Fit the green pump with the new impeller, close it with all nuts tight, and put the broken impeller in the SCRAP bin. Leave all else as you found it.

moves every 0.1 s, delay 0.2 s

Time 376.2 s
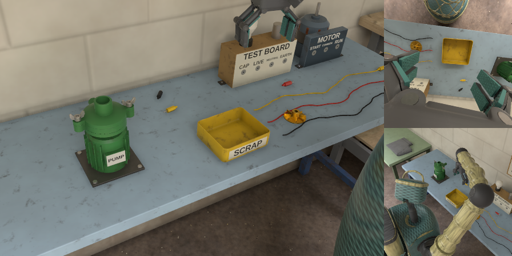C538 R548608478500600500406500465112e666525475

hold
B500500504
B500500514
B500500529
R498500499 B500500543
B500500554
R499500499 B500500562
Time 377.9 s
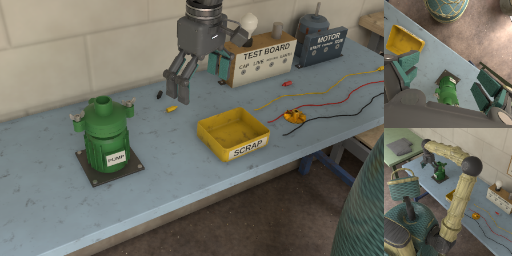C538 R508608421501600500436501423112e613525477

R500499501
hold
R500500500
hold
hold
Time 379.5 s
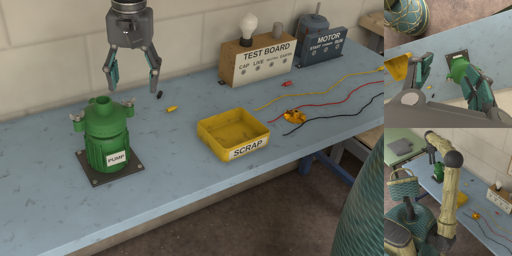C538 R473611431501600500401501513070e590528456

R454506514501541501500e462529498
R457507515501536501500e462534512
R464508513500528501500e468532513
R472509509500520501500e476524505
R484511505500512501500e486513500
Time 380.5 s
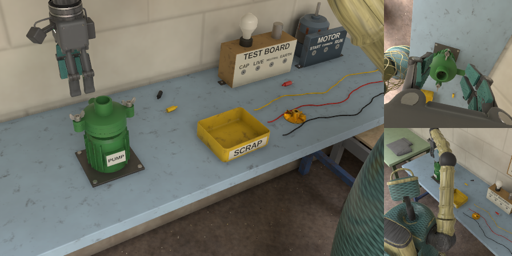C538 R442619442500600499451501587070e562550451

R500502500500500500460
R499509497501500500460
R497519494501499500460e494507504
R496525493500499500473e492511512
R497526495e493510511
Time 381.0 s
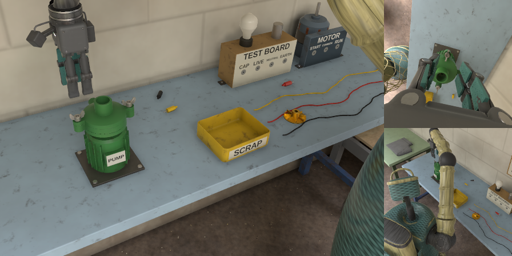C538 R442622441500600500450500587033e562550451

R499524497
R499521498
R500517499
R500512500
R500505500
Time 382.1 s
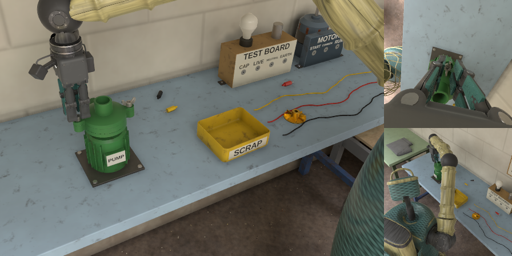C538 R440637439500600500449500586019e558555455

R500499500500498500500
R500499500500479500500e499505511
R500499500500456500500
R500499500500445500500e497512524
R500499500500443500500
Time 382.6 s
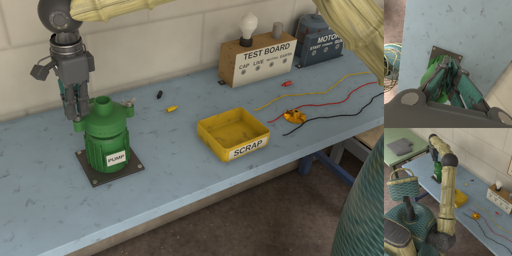C538 R440637439500600500439500579003e558556457

R500499500500443500500e496514523
R500499500500443500500
R501499500500444500500e496515520
R501499500500446500500
R501499500500446500500e496515517
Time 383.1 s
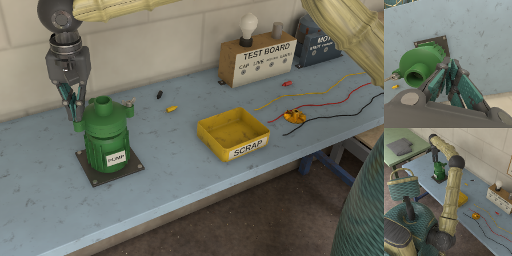C538 R440637439500600500401500484003e556563469

R501499500500446500500
R501499501500446500500e497515515
R501499501500446500500
R501499501500446500500e497515513
R501499501500447500500
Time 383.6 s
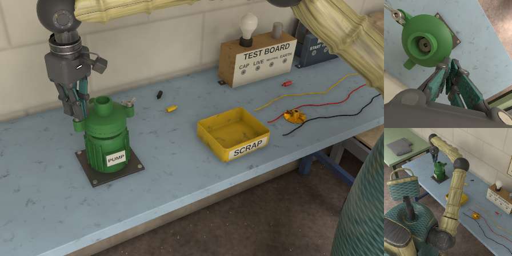C538 R440637438500600500463500407003e554571477

R501499501500447500500e498515512
R501499502500448500500
R501499502500448500500e498513510
R501499502500448500500
R501499502500449500500e498513508
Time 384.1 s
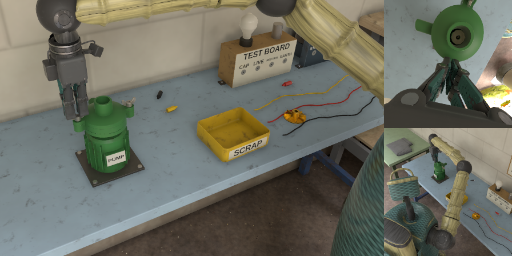C538 R440637438500600500559500419003e552579483

R501499503500449501500
R501499503500449500500e498512507
R501499503500448500500
R501499503500448500500e497512506
R500499503500449500500
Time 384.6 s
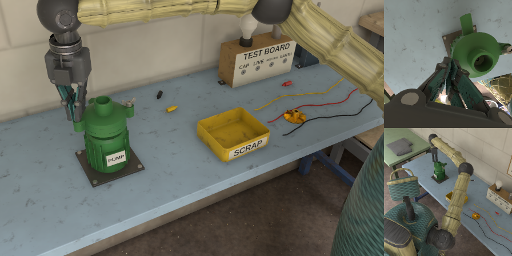C538 R440637438500600500600500504003e551585487

R500499503500449500500e498511505
R500499503500449500500
R500499503500448500500e498510504
R500499503500448500500
R500499503500449500500e498510503
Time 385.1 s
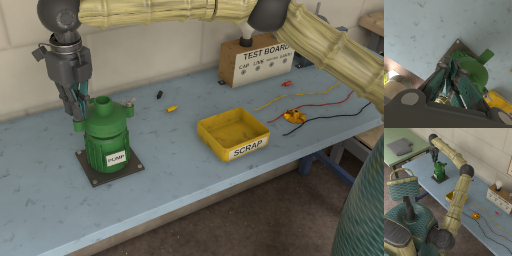C538 R440637438500600500552500586003e549591489

R500499503501454500500
R500499502501472500500
R500499502500491500514
hold
hold
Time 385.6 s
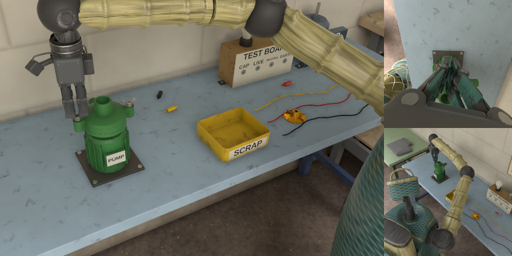C538 R440637438500600500472500596003e548595490

hold
R500499499501502500500
R500492500500510500500e500497498
R500487499500520500500e502490496
R500491499500534500500e505484495
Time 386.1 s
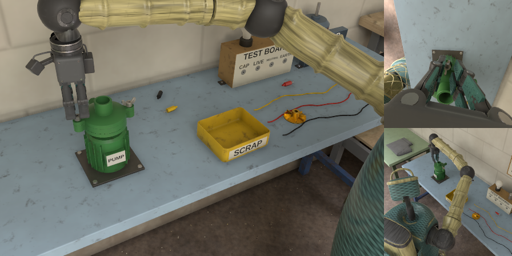C538 R440636439500600500472500596020e548595490

R500497499500546500500e504485495
R500499501500551500500
R500500501500551500500e503490497
R501499499500551500500
R500500499500551500500e503490496
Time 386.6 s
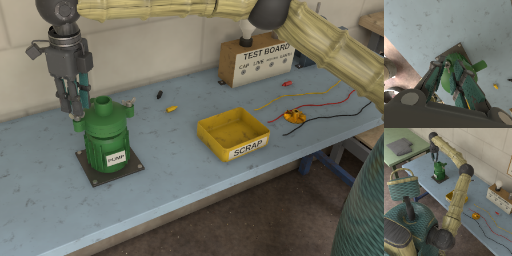C538 R440633439500600500539500592020e550588488

R500499500500551500500
R500499500500552500500e503490496
R500499500500552500500
R500500499500551500500e504488494
R501500499500551500500
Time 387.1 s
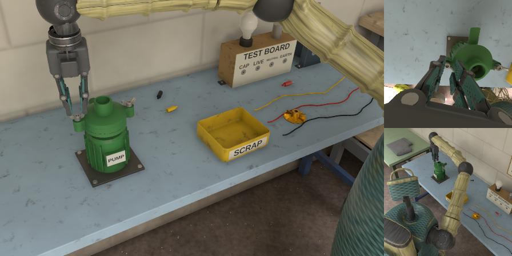C538 R440633439500600500598500519020e551582485

R500500499500552500500e504488493
R500499500500553500500
R500500500500554500500e504487491
R501499500500554500500
R500499500500554500500e504487490
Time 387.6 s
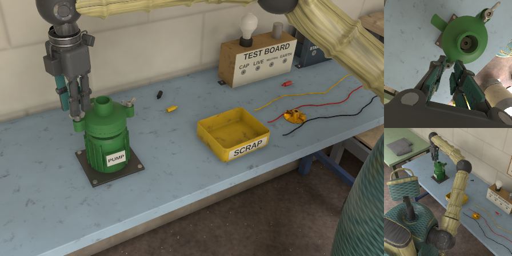C538 R440633439500600500570500428020e553575481

R500499499500554500500
R500500499500554500500e504487487
R500499499500553500500
R500499500500553500500e504487486
R500499500500554500500
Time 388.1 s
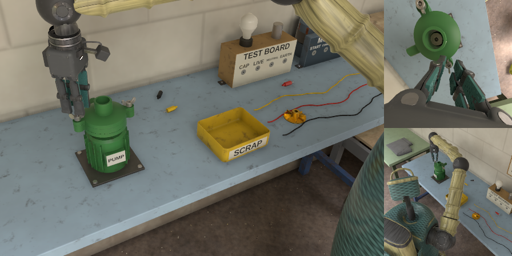C538 R440633439500600500474500403020e555568475

R501500500500554500500
R500500499500555500500e504487483
R500499499500556500500
R500500500500556500500e504488480
R500499500500557500500
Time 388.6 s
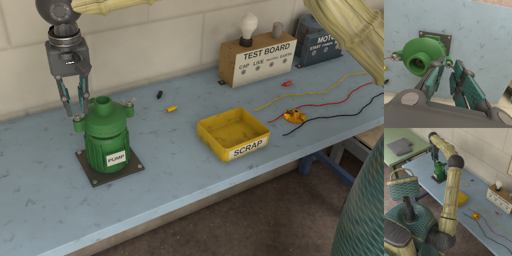C538 R440633439500600500404500472020e557560466

R500500499500556500500e503490477
R500500499500553500500
R501500500500548500500e502494486
R501500500500542500500e501497496
R500507501500529500500
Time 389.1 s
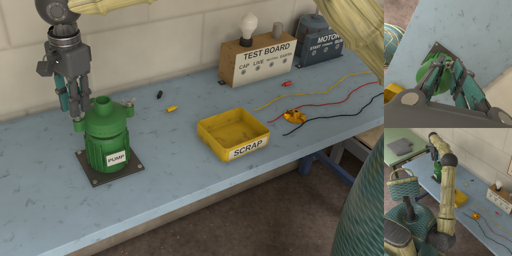C538 R440633439501600500429501570020e558554453

R499512500500515500500e498504503
R500509499500506500500e499504506
R500503501e500502504
hold
hold
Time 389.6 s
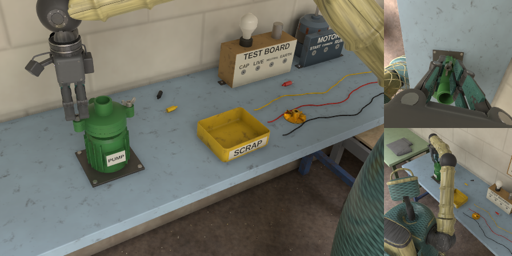C538 R440637439501600500468500595020e558555453

R500500500500500500480
hold
hold
R500500499
R500500500500495500500
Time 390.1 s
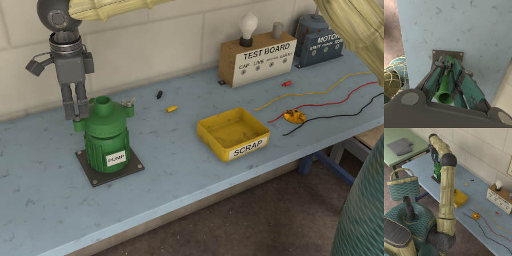C538 R440637439500600500468500595006e558555453

R500500500501475500500
R500500500501454500500e498509521
R500500500500444500500
R500500500499443500500
R500500500500444500500e496514524
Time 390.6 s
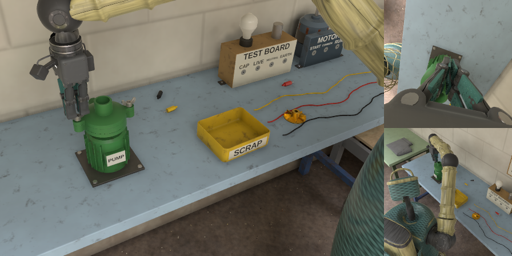C538 R440637439500600501436499577003e558556458

R500500500500445500500
R500500500500445500500e496516521
R500500500500444500500
R501500500500444500500e496515518
R501500500500446500500
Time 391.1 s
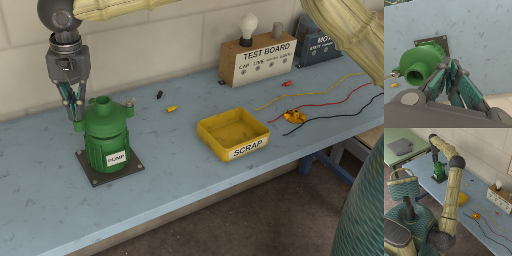C538 R440637439500600500402500482003e556563470

R501500501500447500500e496514515
R501500501500447500500e495516515
R501500501501447500500
R501500501501447500500e496515511
R501500501500447500500
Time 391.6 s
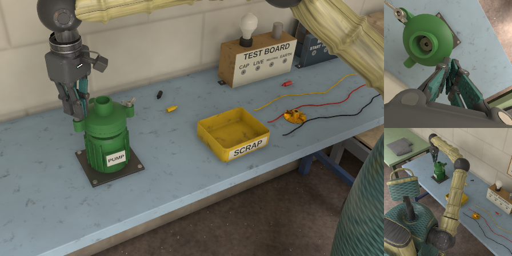C538 R440637438500600500466500406003e554571478

R501500502500447500500e497515512
R501500502500447500500
R501500502500447500500e497514510
R501500502500447500500
R501500502500447500500e497513507
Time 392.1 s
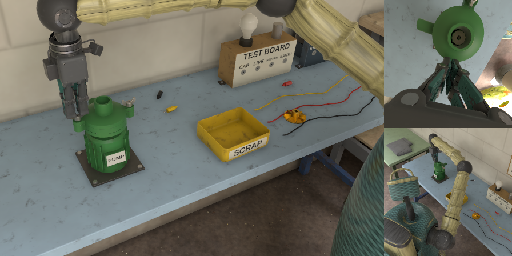C538 R440636438500600500561500421003e552579484

R501500502501448500500
R501500502501449500500e497513507
R501500503501449500500
R500500503501449500500e498511505
R500500503501450500500
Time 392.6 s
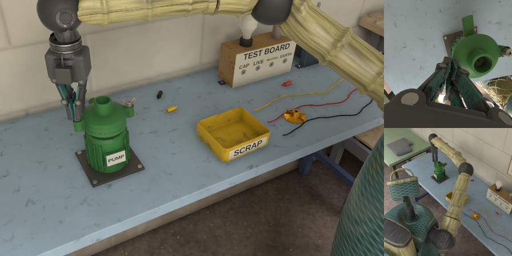C538 R440636438500600500600500509003e551586487

R500500503501450500500e497514505
R500500503501449500500e496518506
R500500503500449500500
R500500503500449500500e499510504
R500501503501449500500
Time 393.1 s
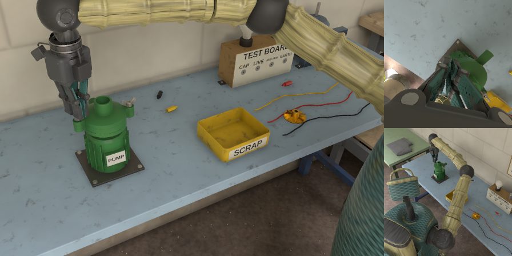C538 R440636438500600500549500587003e549594490

R500501502501456500500e499507502
R500501502500475500500
R500501502500492500514
hold
R500500501
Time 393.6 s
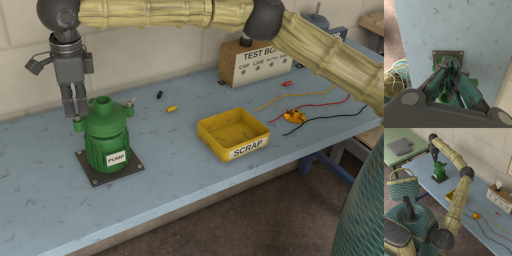C538 R440636438500600500472500596003e547598491

hold
R500498499500503500500
R500492499500511500500
R501487499500521500500
R501490499500535500500e508471492
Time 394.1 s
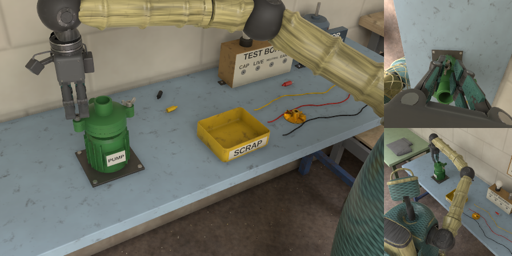C538 R440636439500600500473500596020e548597491

R500496500500547501500
R500498500500551501500
R500500500500551500500e504489496
R500500500500551500500
R500500500500551500500e503490495
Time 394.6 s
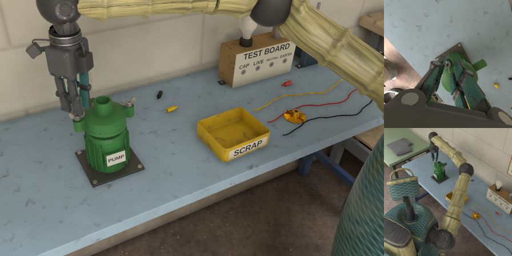C538 R440633439500600500541500591020e551586487

R501499499499551500500
R500500500499552500500e504489495
R500499500500552500500
R500499499500552500500e503488492
R500499499500553500500
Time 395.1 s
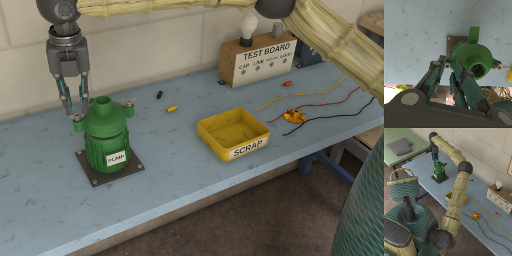C538 R440633439500600500599500517020e552580484

R500500500500554500500e503487491
R500499499500554500500
R500500499500554500500e504487490
R500499500500554500500
R500500500500554500500e504486488
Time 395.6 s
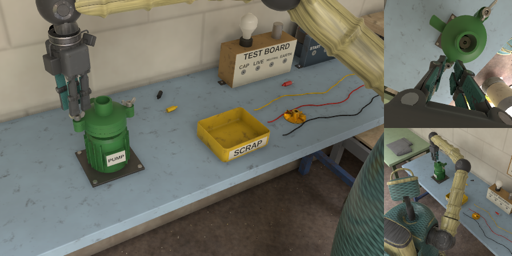C538 R440633439500600500566500425020e554572479

R500499499500553500500
R501500500500553500500e504487486
R500499500500554500500
R500500500500555500500e504487483
R500499499500556500500
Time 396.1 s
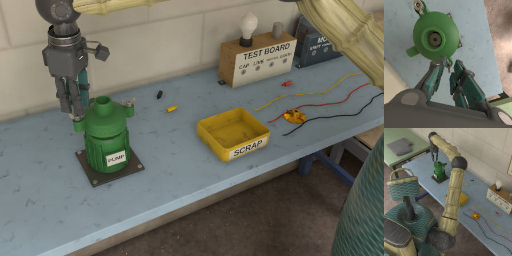C538 R440633439500600500471500404020e556565472

R500500500500556500500e504487481
R501500499500556500500
R500500499500557500500e504488479
R500499499500556500500
R500499500500551500500
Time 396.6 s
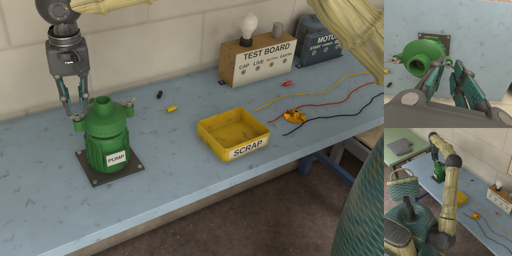C538 R440633439500600500402500479020e558558461

R500499500500546500500e502495489
R500500500500544500500e501499497
R500501501500543500500e501499498
R500500500500542500500e501499497
R501504499500533500500e500500500
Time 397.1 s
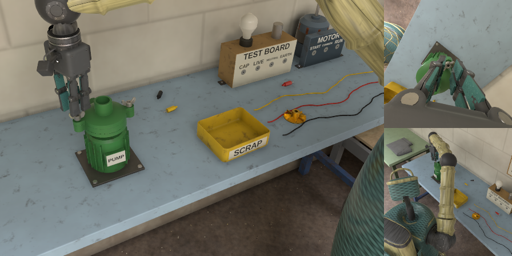C538 R440633439500600500426500567020e558554453

R500512500500519500500e499502502
R500511500500508500500e499502502
R500505500
hold
R500499500
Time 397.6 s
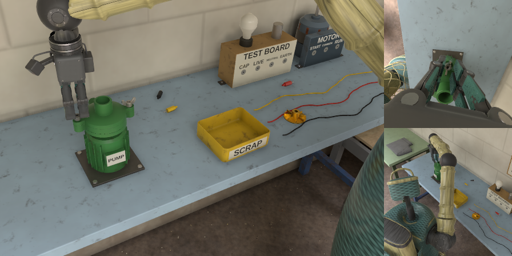C538 R440636439500600500468500595020e558554453

hold
hold
hold
R500500499
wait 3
R500499500500500500480
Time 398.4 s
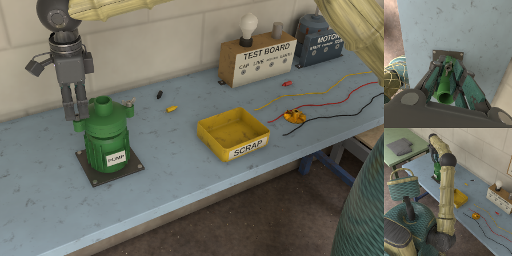C538 R440636438500600500467500595020e558554453

R500499500500496500500
R501500501500476501500
R501500500500454500500e499508522
R501500500500444500500
R501500500500443500500e498513526
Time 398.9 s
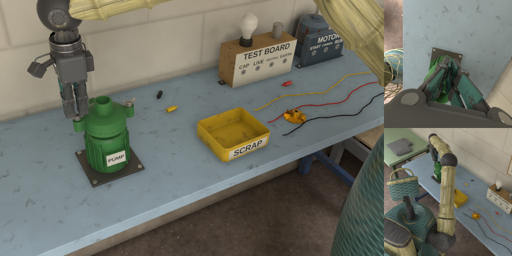C538 R440636439500600500445500584003e558555454

R501500500500444500500
R501500501500444500500e496514523
R501500501500444500500
R500500501500444499500e495517520
R500500501500444499500
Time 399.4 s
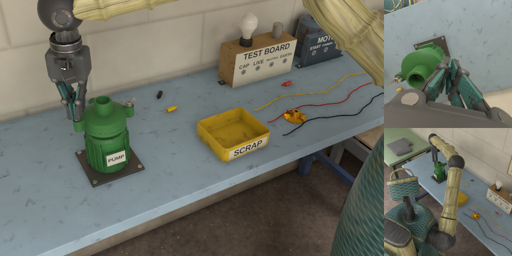C538 R440636438499600500400499492003e557561467

R500500501500446500500e496515517
R500500501500447500500
R500500501500446500500e497515515
R500500501500447500500
R500500501500447500500e497515512
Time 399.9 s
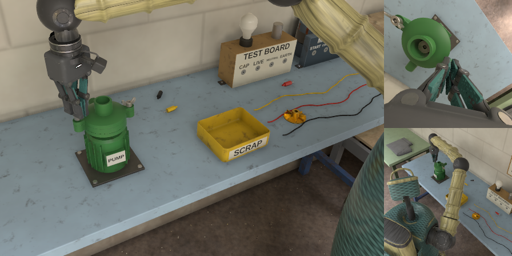C538 R440636438500600500456500410003e555569476

R500500501500447500500
R500500501500447500500e497515511
R500500501500447501500
R500500501500447500500e497514509
R500500501500447500500
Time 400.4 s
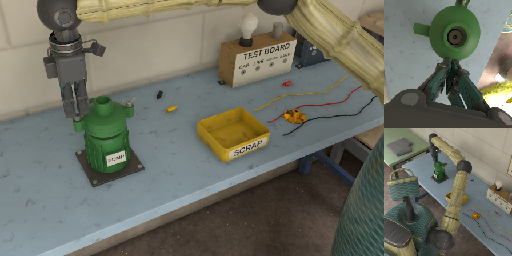C538 R440636438500600500553500415003e553577483

R500500501500447500500e497514508
R500500501500448500500
R501500502500449500500e498512507
R501500502500449501500
R501500502500449500500e497512505
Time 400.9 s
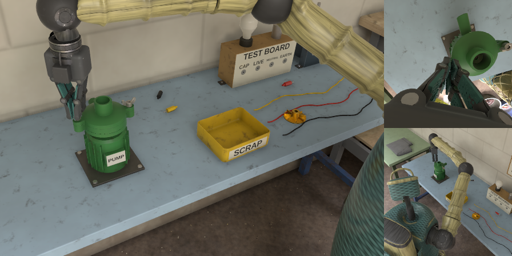C538 R440636438500600500600500499003e551584486

R501500502501449500500
R501500501501449500500e496515505
R501500502501450500500e495518506
R501500502501449500500
R501500502500449500500e497510503
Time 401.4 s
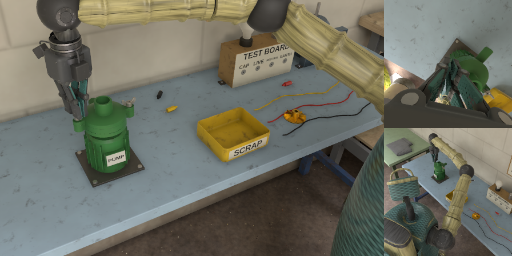C538 R440636438500600500557500582003e549591489

R501500502500449500500
R501500502500455500500e499508503
R501500502501475500500
R501500502501493500514
hold
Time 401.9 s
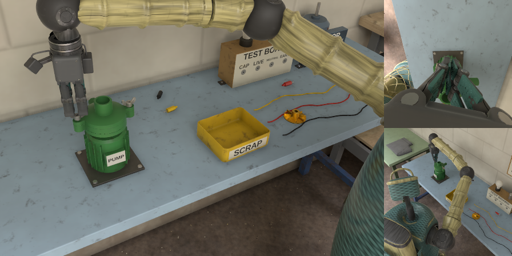C538 R440636438500600500473501596003e548597490

hold
R500501499500500500500
R500498499500502500500
R500491499500510500500
R500487499500522500500
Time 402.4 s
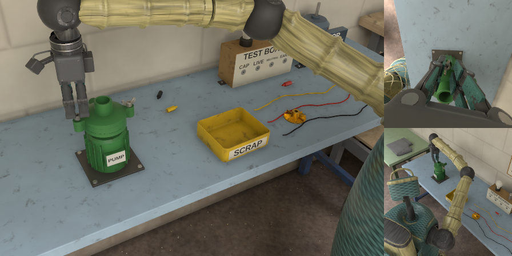C538 R440636439500600500472500596020e548597491

R501491499500536500500
R501497500500547500500
R500500501500551500500e505488498
R500499500500551501500
R500499499500551500500e503491497
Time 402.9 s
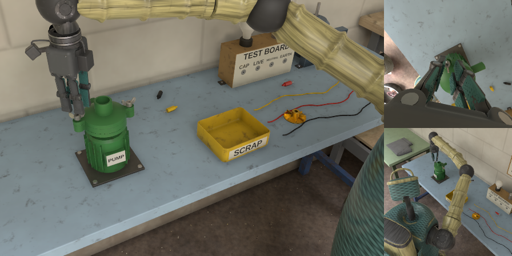C538 R440632439500600500532500595020e549591489

R500499500500551500500
R500500500500551500500e503491497
R500500500500551500500
R500499499500551500500e503489494
R500499499500552500500
